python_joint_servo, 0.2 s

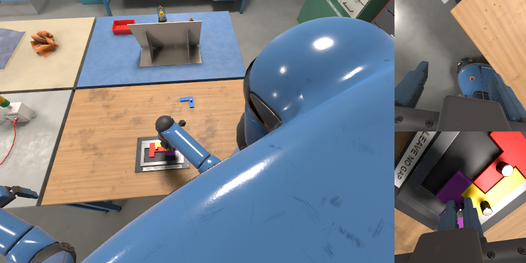R joints -1 -3 97 0 -95 -101, 419 -208 35, 0 0 -100, 98 21 0, 13. L joints 15 27 88 0 -114 -15, 562 348 200, 0 0 -100, 0 -100 0, 94. Torso joints 770. Base. Head -45 62. Camera 76 -45 877, 33 -33 -88, -71 -71 0
right.servo_j([-0.021, -0.047, 1.697, 0.001, -1.650, -1.760])
right.gripper.move(0.013)
left.servo_j([0.269, 0.464, 1.531, 0.000, -1.995, -0.269])
left.gripper.move(0.094)
torso.move(0.770)
base.move(0.000, 0.000, 0.000)
head.move(-0.785, 1.082)

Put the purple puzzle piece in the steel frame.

right.servo_j([-0.020, -0.047, 1.695, 0.001, -1.647, -1.761])
right.gripper.move(0.025)
